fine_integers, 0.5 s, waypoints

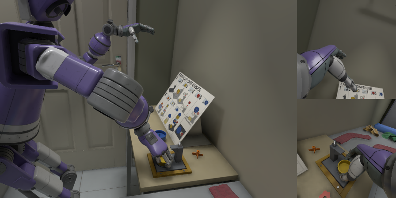R 431 -352 34, 36 6 -93, 17 -99 0, 48, tips 16 15 125, 23 78 125, 6 77 125, -10 42 58. L 563 139 452, 37 -83 -41, -85 -11 -52, 96, tips 15 12 123, 21 -106 124, 4 -106 125, -13 -107 122. Base. Camera 102 -815 532, 43 81 -40, 89 -45 6
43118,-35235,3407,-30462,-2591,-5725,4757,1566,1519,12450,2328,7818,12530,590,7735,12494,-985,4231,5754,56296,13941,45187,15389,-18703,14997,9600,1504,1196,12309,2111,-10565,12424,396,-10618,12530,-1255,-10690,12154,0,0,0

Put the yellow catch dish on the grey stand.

43117,-35230,3507,-30435,-2723,-5720,5318,1552,1205,12463,2343,8162,12538,590,8085,12519,-983,4234,5746,56296,13939,45181,15373,-18717,15028,9600,1502,1195,12310,2112,-10563,12425,396,-10616,12531,-1257,-10692,12153,-1,-7,-1
